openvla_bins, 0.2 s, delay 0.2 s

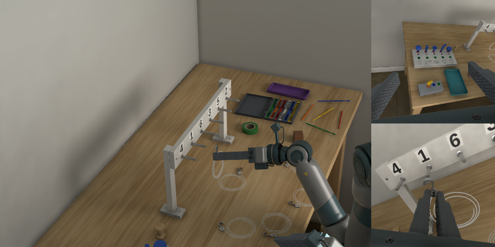R 102 104 1953, -93 5 37, 38 3 93, 11. L 159 289 1214, -54 16 83, 50 -73 46, 128. Camera 2155, -5 -83 -55

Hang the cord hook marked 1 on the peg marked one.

128 128 128 128 128 128 0 128 128 128 128 128 128 255
